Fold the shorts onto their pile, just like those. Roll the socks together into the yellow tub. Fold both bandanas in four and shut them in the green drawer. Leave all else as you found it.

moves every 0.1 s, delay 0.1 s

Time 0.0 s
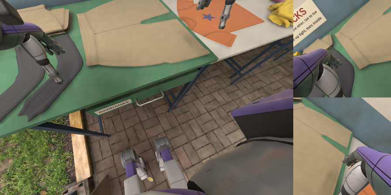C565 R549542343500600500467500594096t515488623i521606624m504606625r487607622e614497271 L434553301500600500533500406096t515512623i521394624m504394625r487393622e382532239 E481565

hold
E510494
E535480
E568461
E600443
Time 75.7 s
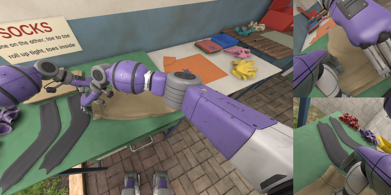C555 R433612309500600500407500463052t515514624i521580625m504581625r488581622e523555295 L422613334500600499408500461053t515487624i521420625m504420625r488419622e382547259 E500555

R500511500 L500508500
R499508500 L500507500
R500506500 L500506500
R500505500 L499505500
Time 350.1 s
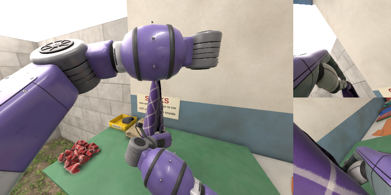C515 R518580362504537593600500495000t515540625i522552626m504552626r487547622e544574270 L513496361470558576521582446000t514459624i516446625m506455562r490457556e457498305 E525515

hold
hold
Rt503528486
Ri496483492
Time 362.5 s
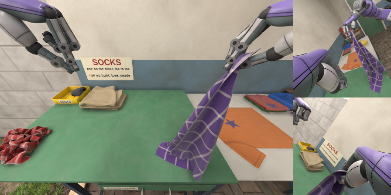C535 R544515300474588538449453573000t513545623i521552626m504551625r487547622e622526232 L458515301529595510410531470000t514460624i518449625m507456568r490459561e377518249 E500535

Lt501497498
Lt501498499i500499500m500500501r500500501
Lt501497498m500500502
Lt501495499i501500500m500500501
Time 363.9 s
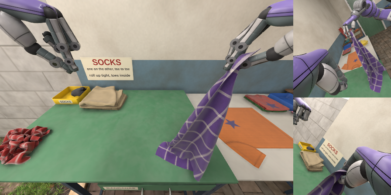C535 R544515300474588538449453573000t513545623i521552626m504551625r487547622e622526232 L458515301529595510410531470000t514462623i518451625m507456569r490459561e377518249 E500535

Lt500522503i499468504m499496529r500503520
Lt500541501i502449500m497464551r498485549
Lt501544497i503453496m496439545r497444556
Lm499446523r498432535
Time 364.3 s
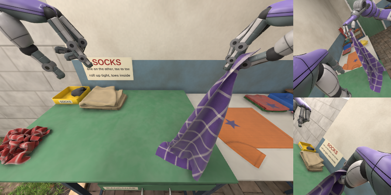C535 R544515300474588538449453573000t513545623i521552626m504551625r487547622e622526232 L458515301529595510410531470053t514493626i519412629m503438615r489455601e377518249 E500535

Lt501513497r500459510
Lm501490499r500485498
Li500498499r500493499
hold
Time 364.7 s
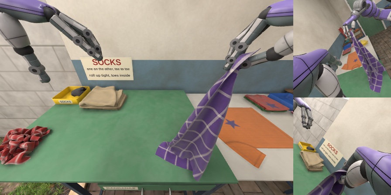C535 R544515300474588538449453573000t513545623i521552626m504551625r487547622e622526232 L458515301529595510410531470096t515513623i521395624m504395626r488398622e377518249 E500535

hold
Li500497499
Lt500499500i500497499
hold
hold
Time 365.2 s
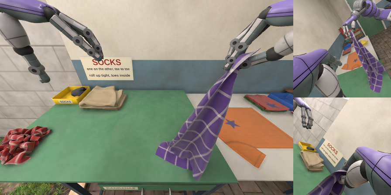C535 R544515300474588538449453573000t513545623i521552626m504551625r487547622e622526232 L458515301529595510410531470096t515513623i521395624m504393625r488393622e377518249 E500535

hold
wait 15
L506515509497497497500t500498501i500502501m500503500r500503500
L511530517493494494500t500495502i500503501
L513535519491492492500i500504501m500505500r500504500
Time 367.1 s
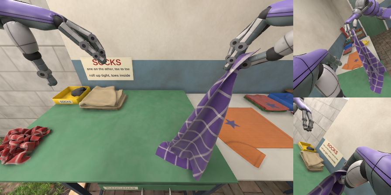C535 R544515300474588538449453573000t513545623i521552626m504551625r487547622e622526232 L460520303532595507412532466096t515511623i521395625m504395625r488395622e377518249 E500535

L514534517492492492500t500491502i500502501m500501500r500505499
L515534514492492492500t500498500i500502500m500502500r500500499
L515532512492492492500t500497500i500505500m500505500r500504500
L515532510492492492500t500498499r500505500
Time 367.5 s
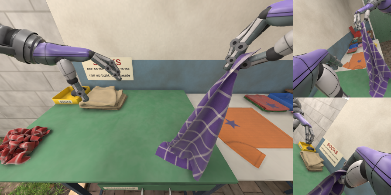C535 R544515300474588538449453573000t513545623i521552626m504551625r487547622e622526232 L467534310542591500421537451090t515504625i521400626m504398625r488398621e377524251 E500535

L515532509492492492500t500497500i500504500m500505500e500507503
L516531507492492492500t500497500i500504500m500505500r500505500e500505504
L516529505493492493500t500497500i500502500m500501500r500505500
L516529504492493493500t500487501i500506501m500503500r500505500
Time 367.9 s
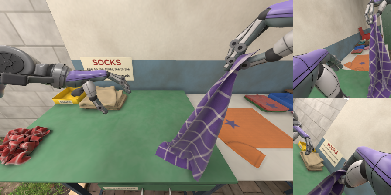C535 R544515300474589538449454573000t513545623i521552626m504551625r487547622e622526232 L474548313553585494432538437080t515501625i521406626m504405625r488406621e377527252 E500535

L517528504492492492500t500497500i500504500m500505500r500504500
L517528503492492492500t500498500r500504500
L517528501492492492500t500500499i500502499m500505500r500505500
L518527500492492492500i500503500m500505500r500504500
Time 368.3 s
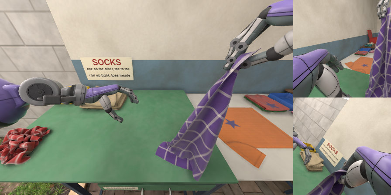C535 R544515300474588538449453573000t513545623i521552626m504551625r487547622e622526232 L482560314563577491444537425070t515495625i521411626m504410625r488411621e379531255 E500535

L518525500492492493500t500498500i500505500m500505500r500505500e508496514
L517524499491493493500t500496500i500505500m500505500e509497515
L517523496489494492500t500496500i500504500m500505500r500504500e506514511
L518524492488494492500t500496500i500505500m500505500r500503500e506536507
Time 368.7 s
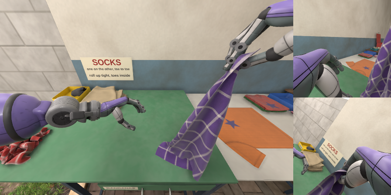C535 R544515300474588538449453573000t513545623i521552626m504551625r487547622e622526232 L490571314572568488457531415060t515491625i521416625m504416625r488417621e382531261 E500535

L519523491488494492500t500496500i500505500m500505500r500504500e506548502
L520522489488493491500t500496500i500505500m500504500r500504500e508551498
L521522486488493491500t500496500i500505500m500504500r500504500e509551494
L521521484488493492500t500496500i500504500m500504500r500504500
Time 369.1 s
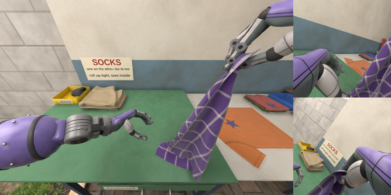C535 R544515300474588538449453573000t513545623i521552626m504551625r487547622e622526232 L500580309582556483468519407049t515486625i521422625m504422625r488422621e385549263 E500535

L521521481487493492500t500496500i500504500m500504500r500504500
L522520479488493491500t500496500i500504500m500504500r500504500
L523520478488494491500t500495500
L516514485492496494500t500495499i500503499
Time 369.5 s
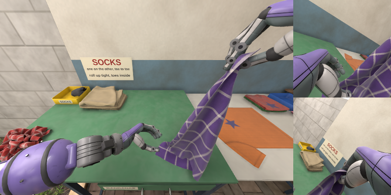C535 R544515300474588538449453573000t513545623i521552626m504551625r487547622e622526232 L509588300589542483479504402039t515482625i521427625m504427625r488427621e391570258 E500535

L506505494497498498500t500499500i501500500
Lt500499500i500499500
hold
L500501500
L507504499
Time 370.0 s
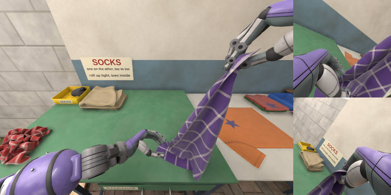C535 R544515300474588538449453573000t513545623i521552626m504551625r487547622e622526232 L512590298591537483482500402036t515478624i521428625m504428625r488427621e394579254 E500535

L516507498i500501500
L520508497
L521508497r500501500
L518507498
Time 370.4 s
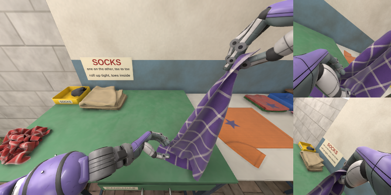C535 R544515300474588538449453573000t513545623i521552626m504551625r487547622e622526232 L518593297591537483482500402035t515478624i521429625m504428625r488427621e399584255 E500535

L515506498t500499500m500501500
L511504498
L508503499
L504502500
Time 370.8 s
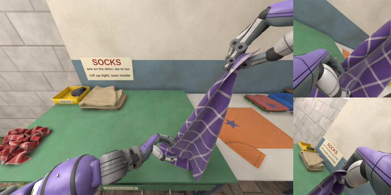C535 R544515300474588538449453573000t513545623i521552626m504551625r487547622e622526232 L524596296591538483482500402034t515478624i521429625m504429625r488428621e406589255 E500535

hold
hold
Lt500497500i500503500m500503500r500503500
L500500499t500494499m500502500
Lt500499500i500501500r500501500
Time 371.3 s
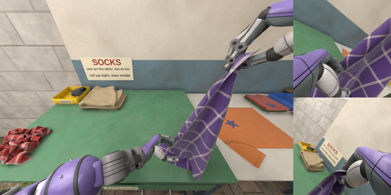C535 R544515300474588538449453573000t513545623i521552626m504551625r487547622e622526232 L525596296591538483482500402032t515477624i521430625m504430625r488429621e407590255 E500535

Lt500496500i500502500m500501500r500501500
Lt501489498i500506499m500504499r500503500
Lt500498500i500503500m500503500
Lt500495499i500503500m500503500
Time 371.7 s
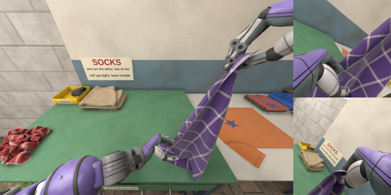C535 R544515300474588538449453573000t513545623i521552626m504551625r487547622e622526232 L525596296591538483482500402022t516470624i521434625m504433625r488432621e407590255 E500535

Lt499504501i500499500m500500501
Li500500501m500501500r500501500
Lt500502500i501500500r500503500
L500500499t501492498i500505499m500503499
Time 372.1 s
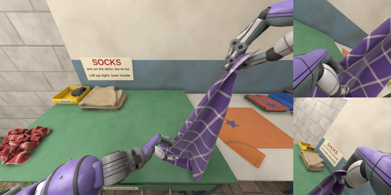C535 R544515300474588538449453573000t513545623i521552626m504551625r487547622e622526232 L525596296591538483482500402021t515470624i521435626m504435625r488434621e407590255 E500535

Lt500501500i500501500m499500500
Lt500494499i500504499m500502499
Lt501487496i500509498m500504499
Lt500503501i500500501m500500501
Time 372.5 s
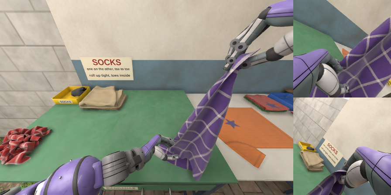C535 R544515300474588538449453573000t513545623i521552626m504551625r487547622e622526232 L525596295591538483482500402012t515465623i521439625m504437624r488437621e407590255 E500535

Lt499506502i500497501m500499501r500504500
Lt500496499i500502499m500502499r500506500
Lt500500501i500501500m500503500r500502500
Lt501494498i500504499m500502499r500503500
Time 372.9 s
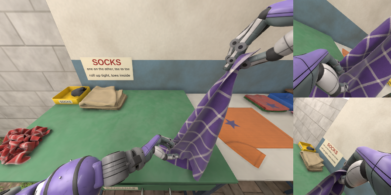C535 R544515300474588538449453573000t513545623i521552626m504551625r487547622e622526232 L525596295591538483482500402007t516462623i521442624m504439624r488441621e407590255 E500535

Lt499505502i500497501m500499501r500498500
Lt500499500i500501500m500501500r500501500
Lt499504502i500498501m500500501
Lt500499500i500501500r500503500
Lt501486495i499507497m500504498r500504500
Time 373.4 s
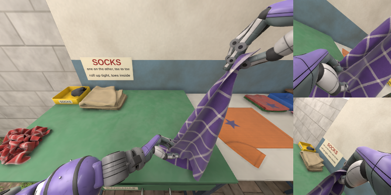C535 R544515300474588538449453573000t513545623i521552626m504551625r487547622e622526232 L525596295591538483482500402009t515464624i521441625m504440625r488442621e407590255 E500535

Lt500499500i500502500m500503500r499500500
Lt501494498i500503499m500502499r500502500
Lt502487495i500507498m500503499
Lt502485494i499508497m500504498r500503500
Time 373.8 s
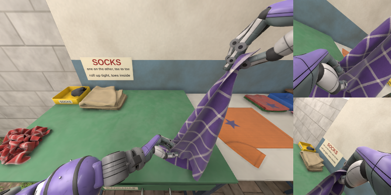C535 R544515300474588538449453573000t513545623i521552626m504551625r487547622e622526232 L525596295591538483482500402000t516458622i521445624m504443624r488444622e407590255 E500535

Lt502485494
Lt503475487i499516493m501506497
Lt505471483i499519491m501508496
Lt505471483r500501500
Lt504473484
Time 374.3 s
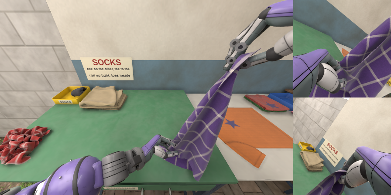C535 R544515300474588538449453573000t513545623i521552626m504551625r487547622e622526232 L525596295591538483482500402000t516454621i524445624m504445623r487447621e407590255 E500535

Li491515493m500507497
Lm500507497r500501500
Li494518492
Li501520491
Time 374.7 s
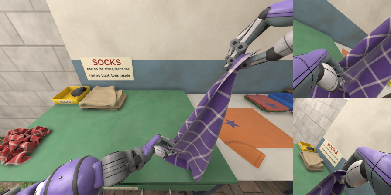C535 R544515300474588538449453573000t513545623i521552626m504551625r487547622e622526232 L525596295591538483482500402000t512450620i518445624m503446623r487448622e407590255 E500535

L500500500
Lt506475485m501509496r500501500
hold
hold
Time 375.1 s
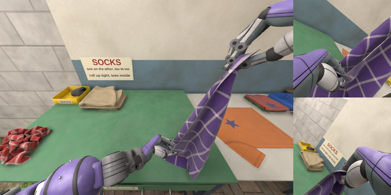C535 R544515300474588538449453573000t513545623i521552626m504551625r487547622e622526232 L525596295591538483482500402000t514451620i523446625m503445624r487449622e407590255 E500535

Lm502509496
Lt506475485i497520491
hold
hold
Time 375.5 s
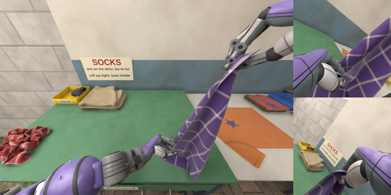C535 R544515300474588538449453573000t513545623i521552626m504551625r487547622e622526232 L525596295591538483482500402000t513450620i522445625m504445624r487449622e407590255 E500535

Li499521490m501510495
Lt507474485i500521490
hold
Lr500501500
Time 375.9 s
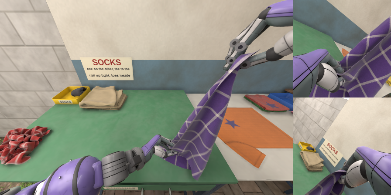C535 R544515300474588538449453573000t513545623i521552626m504551625r487547622e622526232 L525596295591538483482500402000t514451620i522445625m504446625r487449622e407590255 E500535

hold
hold
hold
hold
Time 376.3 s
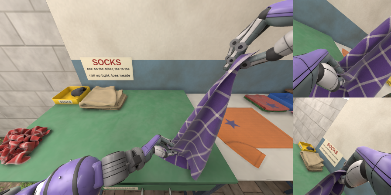C535 R544515300474588538449453573000t513545623i521552626m504551625r487547622e622526232 L525596295591538483482500402000t513450620i521445625m504445625r487450622e407590255 E500535

hold
hold
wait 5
R500500502500499500500 L487492508505501503500e487483510
R500500504 L475485517510503506500
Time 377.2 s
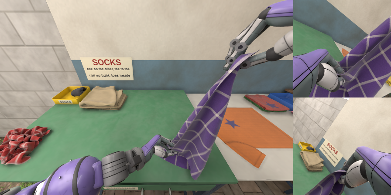C535 R544515300474588538449453573000t513545623i521552626m504551625r487547622e622526232 L525596295591538483482500402000t513450620i521445625m504445625r487450622e407590255 E500535

R499500506 L471483520512503508500
R500500506499499499500 L471481520512503508500
R501500504 L472480518512504508500
R500500504500499500500 L473480516512504508500
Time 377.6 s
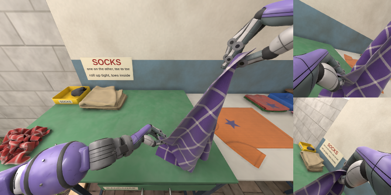C535 R544515302473589538448454572000t513545623i521552626m504551625r487547622e622526234 L514589303586549487477514404000t513450620i521445625m504445625r487450622e396575261 E500535

R500500504500498500500 L473479515512503507500
R500500504 L474478514512503507500
R500500503499499499500 L475478512512503508500
R500500503 L476478509512503508500
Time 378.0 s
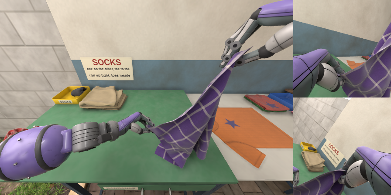C535 R544515304473589537447454571000t513545623i521552626m504551625r487547622e622526235 L502580310579560493470529409000t513450620i521445625m504445625r487450621e387559262 E500535

R500500503500499500500 L477477506512503508500
R500500502500499500500 L478477504511504508500
R500500501499499500500 L478476502510505509500
R500500501 L479474502509506510500
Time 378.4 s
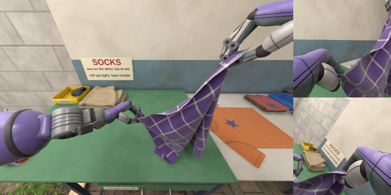C535 R544515305473589536446455571000t513545623i521552626m504551625r487547622e622525237 L491571314571570501462540417000t513450620i521445625m504445625r487450621e381544258 E500535

R500500501500499499500 L479473501508506511500e494464489
R500499501500498499500 L479470501509506512500
L480469501509507512500
R500500500499498500500 L480468500508507511500
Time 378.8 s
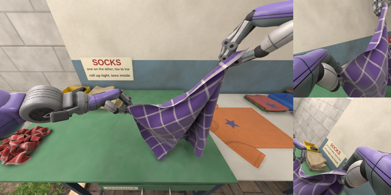C535 R544515306473590535444456570000t513545623i521552626m504551625r487547622e621525237 L481560315560580506449544426000t513450620i521445625m504445625r487450621e378531253 E500535

L481467500508507511500
R499500500500498499500 L483469500508507511500
R500500499500498499500 L484469500508507511500
R500500499 L485470500509507511500
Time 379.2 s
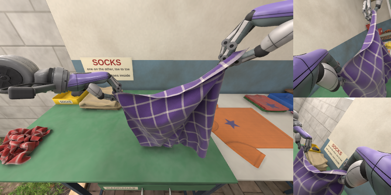C535 R544515306472590533442457569000t513545623i521552626m504551625r487547622e621525238 L472546315547588511434543438000t513450620i521445625m504445625r487450621e376527250 E500535

R500500499499498500500 L488472500509506511500
L489474499508505511500e503487502
R500500499500498500500 L490475498505501507500
R500500498500498499500 L491477495502495501500
